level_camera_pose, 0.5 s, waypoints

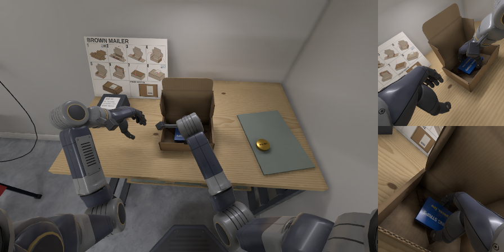R -8 597 419, 0 100 0, 3 0 100, 65, tips 14 9 124, 24 88 125, 6 88 125, -10 43 56, -22 42 51. L -199 497 371, 23 97 0, -43 10 -90, 53, tips 15 -13 125, 21 -81 126, 4 -81 125, -12 -81 122, -28 -84 109. Base. Head 0 52. Camera 1473, 0 79 62, 100 0 0
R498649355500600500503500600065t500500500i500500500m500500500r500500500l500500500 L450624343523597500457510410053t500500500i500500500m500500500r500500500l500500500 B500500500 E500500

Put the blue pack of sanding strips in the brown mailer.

R499634352500600500503500600079t500491500i500507500m500508500r500500501l500499502
